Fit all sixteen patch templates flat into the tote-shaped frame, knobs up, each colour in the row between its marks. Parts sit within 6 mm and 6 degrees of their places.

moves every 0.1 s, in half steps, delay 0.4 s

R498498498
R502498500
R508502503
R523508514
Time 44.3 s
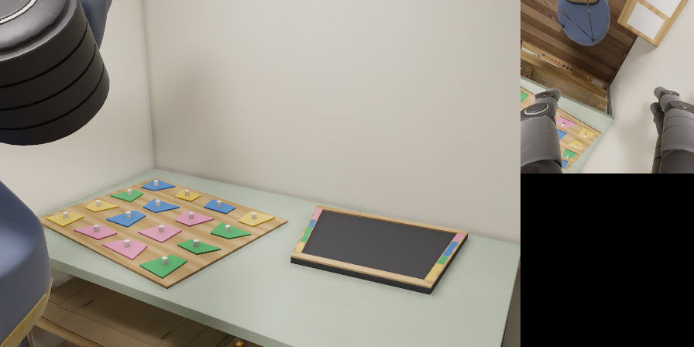C519 R328574485500600499401500510152t500408677i515590678m485590678e425437491

R543514530
R570522547
R591532559e579514514
R602536568e585516512
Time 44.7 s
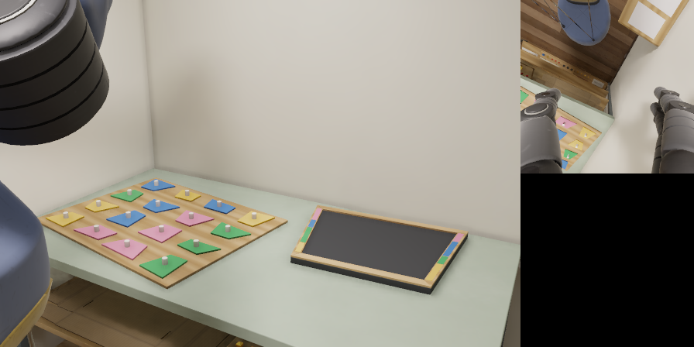C519 R330575486500600499401500510152t500408677i515590678m485590678e428438491

R605534573e589518511
R604534570e586522508
R598534566e578522506
R589532561e568522505
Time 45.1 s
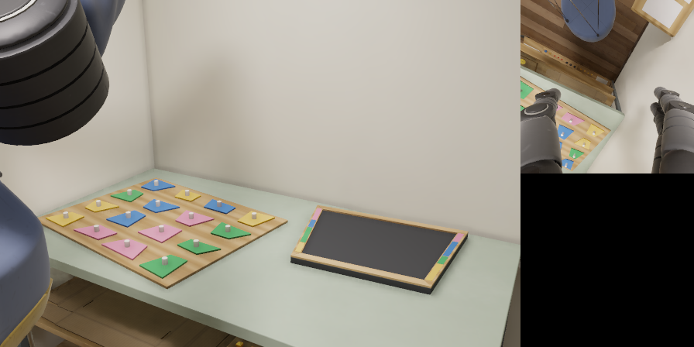C519 R349582499500600499401500510152t500408677i515590678m485590678e444441494

R579526554e558520502
R566522545e548518501
R553518535e538514500
R538512526
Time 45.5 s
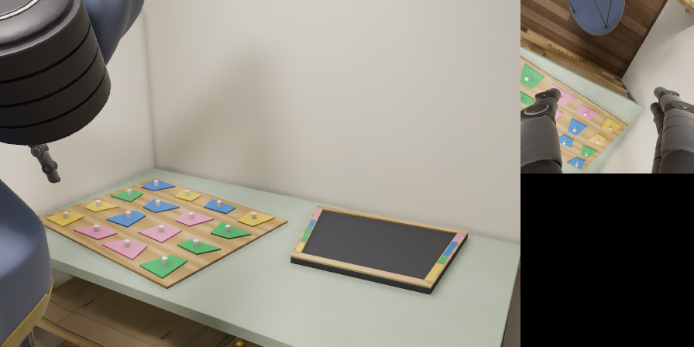C519 R370590514499600499401499510152t500408677i515590678m485590678e462445495

R524508518
R513504509
R506500503
R500498500
